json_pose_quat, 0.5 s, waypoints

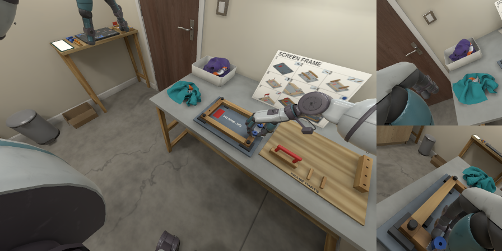R 689 -88 63, 0 -1 -100, 5 100 -1, 16, tips 21 40 153, 33 76 154, 8 76 154. L 541 517 445, 0 0 -100, -100 0 0, 119, tips 21 13 152, 30 -130 154, 6 -130 154. Base. Camera 198 34 600, 55 29 -78, 46 -89 0
{"right": {"position": [0.689, -0.088, 0.063], "rotation": [0.002, 0.025, 1.000, -0.006], "gripper": 0.016, "thumb": [0.021, 0.040, 0.153], "index": [0.033, 0.076, 0.154], "middle": [0.008, 0.076, 0.154]}, "left": {"position": [0.541, 0.517, 0.445], "rotation": [0.000, 0.707, -0.707, 0.001], "gripper": 0.119, "thumb": [0.021, 0.013, 0.152], "index": [0.030, -0.130, 0.154], "middle": [0.006, -0.130, 0.154]}, "base": [0.000, 0.000, 0.000]}

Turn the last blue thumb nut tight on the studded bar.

{"right": {"position": [0.689, -0.087, 0.064], "rotation": [0.003, 0.299, 0.954, -0.002], "gripper": 0.002, "thumb": [0.023, 0.051, 0.150], "index": [0.032, 0.072, 0.153], "middle": [0.009, 0.070, 0.152]}}
